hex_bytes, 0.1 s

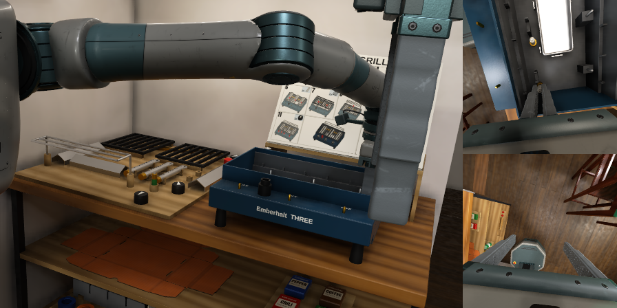R 133 107 350, 0 100 0, -30 0 -96, 128. L 331 384 968, 0 100 1, 42 0 91, 10. Base. Camera 468, 2 27 96, 100 -8 0

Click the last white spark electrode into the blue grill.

8008008008008008000008017FF81D800800800FF1800800800
